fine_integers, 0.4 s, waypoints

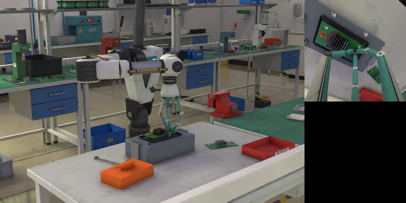R 403 -210 109, 0 0 -100, 11 99 0, 11, tips 0 -12 200, 10 5 200, -10 6 200. Base. Camera 1605 -1598 671, -67 71 -23, 73 68 -1
40341,-20997,10930,1785,31340,38,1081,0,-1185,19973,1028,518,19992,-1042,606,19978,0,0,0

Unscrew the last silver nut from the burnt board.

40333,-21057,10849,-10489,29618,69,0,0,-678,19729,437,89,19732,-509,340,19775,-2,18,2
